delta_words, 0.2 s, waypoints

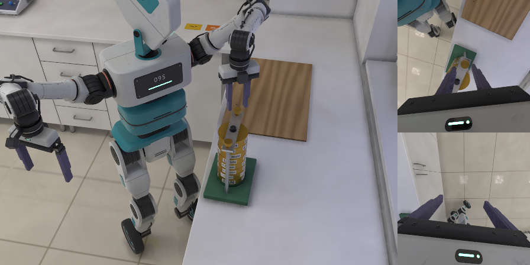R -469 913 829, 0 100 0, -94 0 35, 128. L 113 942 1157, -1 100 -1, 96 1 28, 48. Base. Camera 1265, -2 68 73, 100 3 0

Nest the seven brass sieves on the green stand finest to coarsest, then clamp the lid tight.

R right 0 ccw 1 L right 2 down 8 away 8 ccw 10 B500500500
